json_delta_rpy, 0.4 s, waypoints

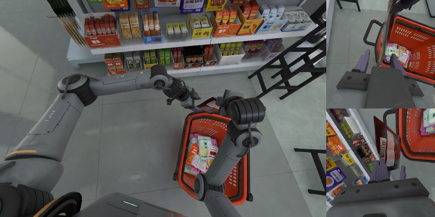R 509 -169 648, 57 2 -82, -82 -2 -57, 2. L 511 -90 547, 14 -69 -71, -98 -20 0, 60. Base. Head 16 69. Camera 214 16 1141, 35 10 -93, 28 -96 0

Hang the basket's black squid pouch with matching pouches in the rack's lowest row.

{"right": {"position": {"x": 0.1, "y": -0.3, "z": 0.3}, "rotation": {"roll": 0.0, "pitch": -0.1, "yaw": 0.0}, "grip": 0.05}, "left": {"position": {"x": 7.2, "y": -42.9, "z": -17.6}, "rotation": {"roll": -0.1, "pitch": -0.1, "yaw": 0.1}}, "base": {"forward": -0.1, "left": -0.2, "turn_left": 0.0}}
